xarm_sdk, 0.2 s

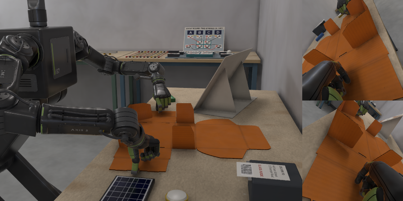R 449 -276 0, 4 12 -99, 19 97 13, 31, tips 16 15 107, 16 77 108, 7 44 74, -10 40 66, -21 39 59. L 423 275 0, 5 -11 -99, -29 95 -13, 30, tips 16 -15 107, 16 -76 108, 7 -43 74, -9 -40 66, -21 -39 60. Base. Camera 629 -1134 434, -16 95 -25, 99 16 -2
right.set_servo_cartesian([448.9, -276.5, 0.4, 172.8, 0.9, 168.9])
right.set_gripper_position(270)
right.move_thumb(15.6, 14.8, 107.3)
right.move_index(16.2, 76.7, 108.0)
right.move_middle(6.6, 43.9, 74.0)
right.move_ring(-9.9, 40.3, 66.0)
right.move_little(-21.4, 39.0, 59.5)
left.set_servo_cartesian([423.3, 275.4, 0.5, -172.8, 1.1, -162.9])
left.set_gripper_position(268)
left.move_thumb(15.7, -14.6, 107.4)
left.move_index(16.3, -76.3, 107.6)
left.move_middle(6.6, -43.4, 74.1)
left.move_ring(-9.4, -40.1, 65.7)
left.move_little(-21.4, -39.1, 59.6)
base.move(0.0, 0.0, 0.0)

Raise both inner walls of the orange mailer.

right.set_servo_cartesian([447.0, -270.3, -1.3, 172.1, 0.5, 169.1])
right.set_gripper_position(237)
right.move_thumb(17.5, 18.2, 106.3)
right.move_index(16.2, 76.8, 108.0)
right.move_middle(6.6, 43.9, 74.1)
right.move_ring(-9.9, 40.3, 66.1)
right.move_little(-20.8, 39.5, 59.5)
left.set_servo_cartesian([422.0, 269.6, -1.2, -172.0, 0.6, -163.0])
left.set_gripper_position(232)
left.move_thumb(17.7, -19.1, 105.9)
left.move_index(16.4, -76.3, 107.6)
left.move_middle(6.6, -43.4, 74.2)
left.move_ring(-9.5, -40.2, 65.7)
left.move_little(-21.2, -39.1, 59.7)
base.move(0.0, -0.1, 0.0)
